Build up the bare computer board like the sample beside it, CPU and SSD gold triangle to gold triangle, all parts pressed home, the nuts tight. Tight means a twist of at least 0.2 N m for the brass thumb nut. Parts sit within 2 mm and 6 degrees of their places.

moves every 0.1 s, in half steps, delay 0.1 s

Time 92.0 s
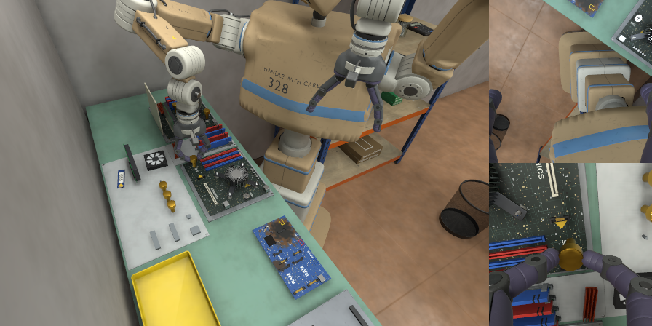C545 R468655409499600500407499463019t500482645i500518646e435560442 L558591378500600500410500544126t500575646i500426647e615522389

R620498531501428498500
R616500532501430498500
R606504529501436498500
R575512521501456498500e565504459
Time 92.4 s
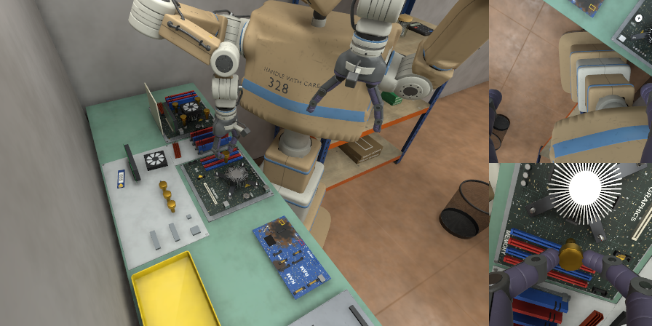C545 R493656415499600500439499421019t500482645i500518646e450558429 L558591378500600500410500544126t500575646i500426647e615522389

R542518513501476498500
R517514505501490498500
hold
hold
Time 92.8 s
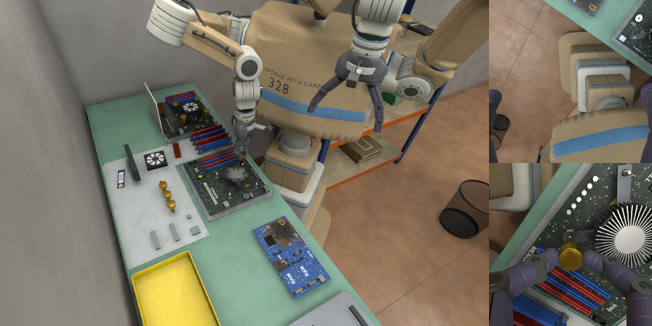C545 R504659418500600500458500409019t500482645i500518646e460559422 L558591378500600500410500544126t500575646i500426647e615522389

hold
hold
hold
R499498504
R497498503
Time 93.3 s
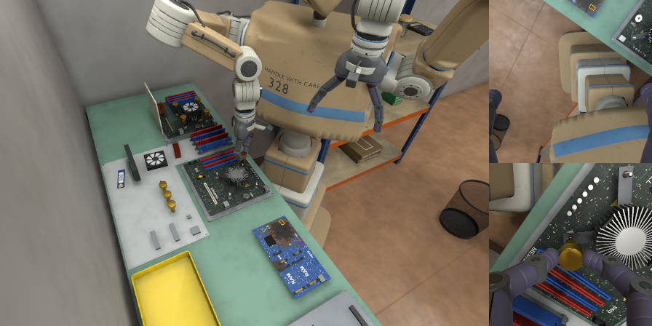C545 R504659418500600500458500409019t500482645i500518646e459559422 L558591378500600500410500544126t500575646i500426647e615522389

hold
hold
hold
R501498503499482502500
R501498503499466502500
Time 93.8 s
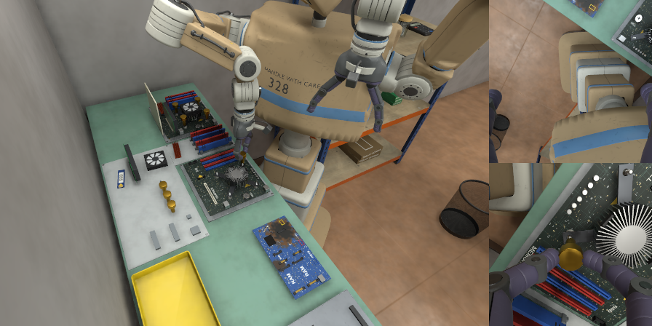C545 R504659418500600500458500409019t500482645i500518646e459559422 L558591378500600500410500544126t500575646i500426647e615522389

R501496503499460502500
R501498503499460502500
R501502503500474500500
R501506503
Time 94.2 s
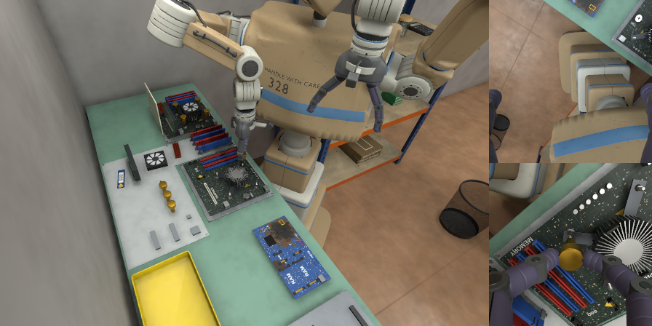C545 R504659418499600500484500401019t500482645i500518646e460559422 L558591378500600500410500544126t500575646i500426647e615522389

R501508503
R501508503
R499508502
R499508502
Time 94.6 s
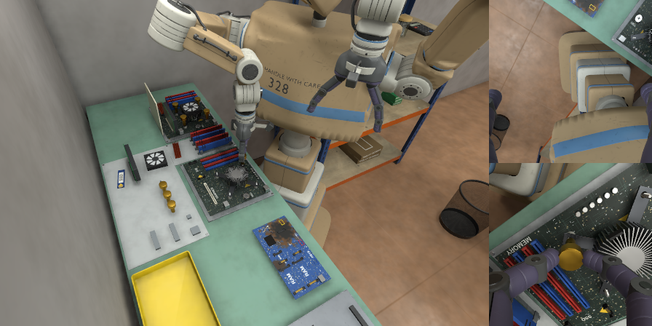C545 R504661418499600500488500401019t500482645i500518646e460561421 L558591378500600500410500544126t500575646i500426647e615522389

hold
hold
R499500502500548500500t500515494i500480492
R499500502500598500500t500519491i500473488e500502500
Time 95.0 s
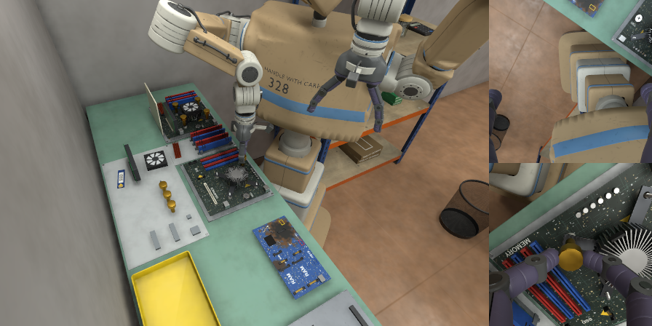C545 R504662419499600500488500401019t500482645i500517645e460562420 L558591378500600500410500544126t500575646i500426647e615522389

R499500502500618500500t500520491i500472487
R499500502499620502500t500520491
R499500502499620502500
R499500502498622499500
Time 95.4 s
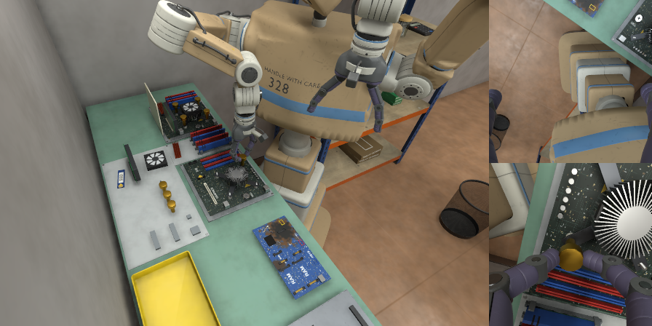C545 R504662418499600501422500437018t500483645i500517645e460562420 L558591378500600500410500544126t500575646i500426647e615522388

R499500502498622499500e493504502
R501500504500622500500
R501500504500620500500
R501500504500622500500
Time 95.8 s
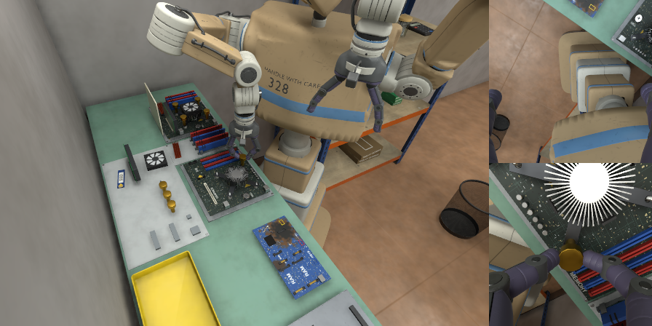C545 R504662418500600501402500520018t500483645i500517645e459563420 L558591378500600500410500544126t500575646i500426647e615522389

R501500504500620500500e500504500
R501500503500622500500
R503500503500620500500
R503500503500620500500
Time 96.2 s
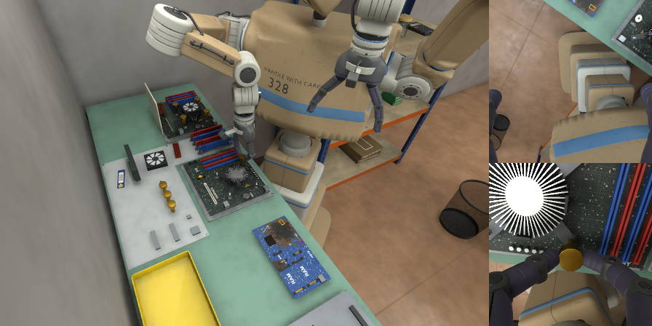C545 R504662418500600500453500588018t500483645i500517645e458564420 L558591378500600500410500544126t500575646i500426647e616522389

R503500503500620500500
R503500503500622500500e503502499
R503500503500622500500
R503500503500622500500
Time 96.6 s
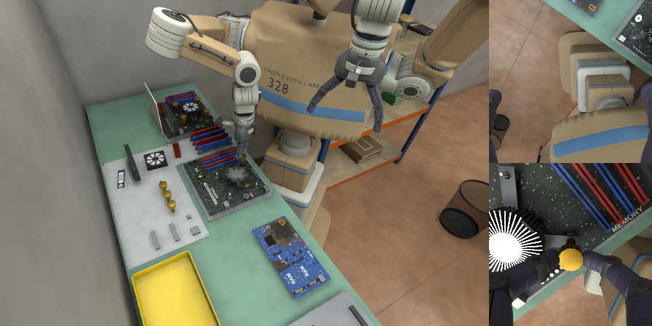C545 R504662418500600500537500593018t500483645i500517645e458565420 L558591378500600500410500544126t500575646i500426647e615522389

R504500501500620500500
R504500501500622500500e503504499
R504500501500622500500
R502500501498620499500
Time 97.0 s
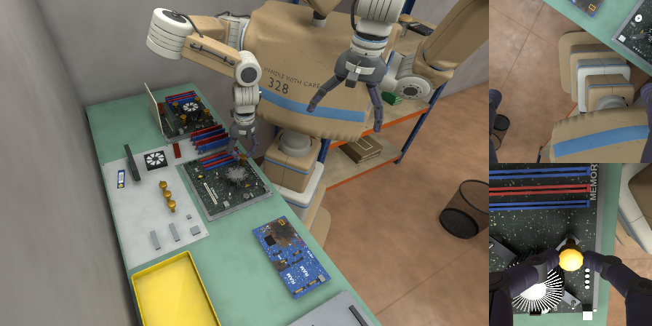C545 R504663419500600500595500531018t500483645i500517645e458566420 L558591378500600500410500544126t500575646i500426647e615522389

R502500501498622499500
R502500501500622500500e501502498
R502500501500622500500
R502500501500614500500
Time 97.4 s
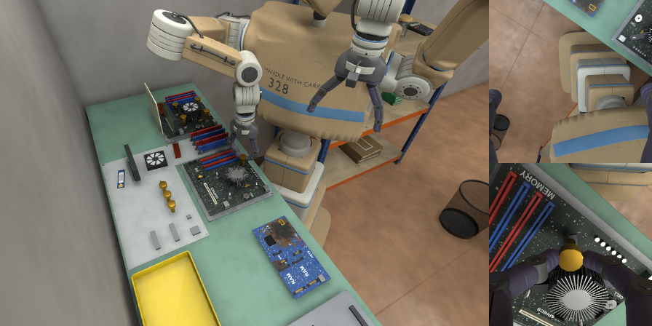C545 R504663419499600500585500447018t500483645i500517645e458566420 L558591378500600500410500544126t500575646i500426647e615522389

R502500501500574500500
R500500500500528500500
hold
hold
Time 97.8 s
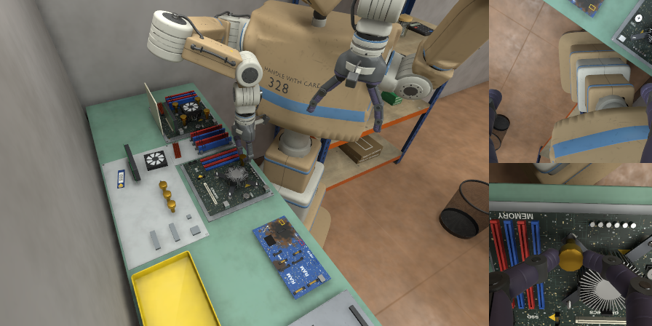C545 R504663419499600500546501411018t500483645i500517645e458567419 L558591378500600500410500544126t500575646i500426647e615522388

Rt500516493i500478491
R502498501500492500500t500505498i500492498
R501498503500464500500t500499500i500501500
R499500502500434500500t500497500i500503500
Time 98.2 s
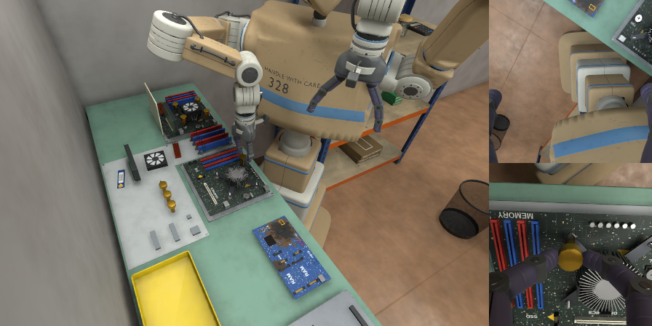C545 R504662418499600500550501413019t500481645i500517646e458567419 L558591378500600500410500544126t500575646i500426647e615522388

R499500502500404500500t500497500i500504500e497498501
R501498503500386500500i500503500
R501496503500382500500t500498500
R501498503500380500500t500498500i500502500e499494502
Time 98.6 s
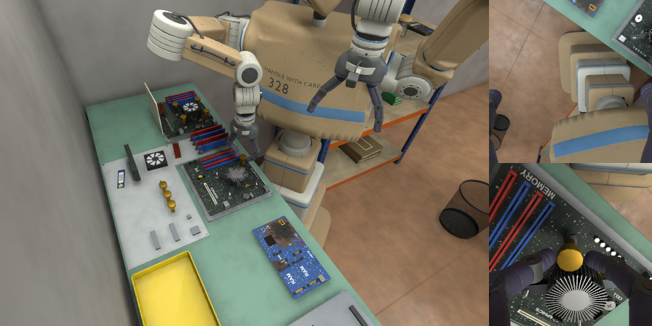C545 R504663419499600500595501468027t500478645i500521646e458567419 L558591378500600500410500544126t500575646i500426647e615522389

R499498502502376501500t500498501i500502501
R499498502502378501500t500498501i500502501
R502498501500380500500
R501498503500380500500t500499500i500501500e502494501
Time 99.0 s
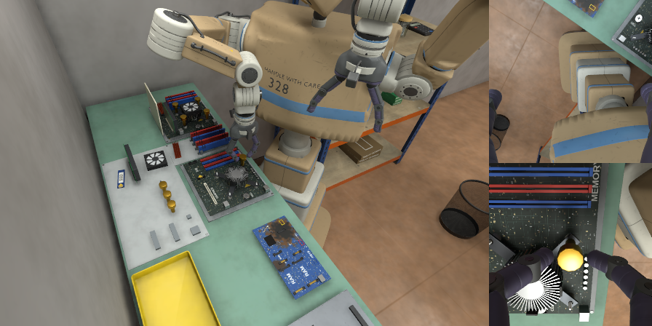C545 R504663419499600500584500554031t500476646i500523647e459566420 L558591378500600500410500544126t500575646i500426647e615522389

R501496503500380500500
R499498502500378500500
R499498502500376500500
R499498502500378500500e499494502
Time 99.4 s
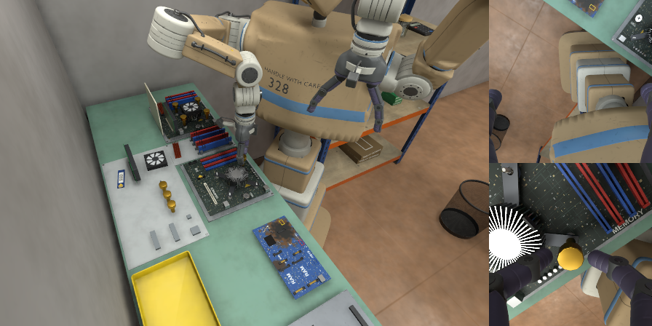C545 R504663418499600500510500599033t500475646i500524646e459565420 L558591378500600500410500544126t500575646i500426647e615522389

R501498503500380500500
R501498503500378500500
R501498503500378500500
R499498502500380500500e501494503
